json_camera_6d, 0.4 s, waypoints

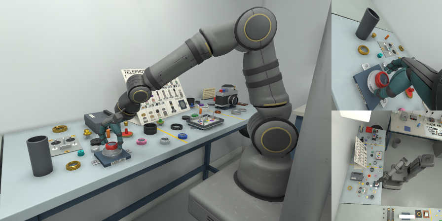R -176 108 583, -2 96 27, -87 -15 48, 54, tips 13 6 105, 20 73 106, 6 73 105. Base. Camera 314, 2 -96 -27
{"arm": {"position": [-0.176, 0.108, 0.583], "rotation": [-0.499, 0.228, -0.836, -0.866, -0.150, 0.476], "gripper": 0.054, "thumb": [0.013, 0.006, 0.105], "index": [0.020, 0.073, 0.106], "middle": [0.006, 0.073, 0.105]}, "base": [0.000, 0.000, 0.000]}

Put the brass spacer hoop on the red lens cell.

{"arm": {"position": [-0.221, 0.096, 0.552], "rotation": [-0.499, 0.228, -0.836, -0.867, -0.151, 0.476], "gripper": 0.054, "thumb": [0.013, 0.006, 0.105], "index": [0.020, 0.072, 0.106], "middle": [0.006, 0.072, 0.105]}, "base": [0.000, 0.000, 0.000]}
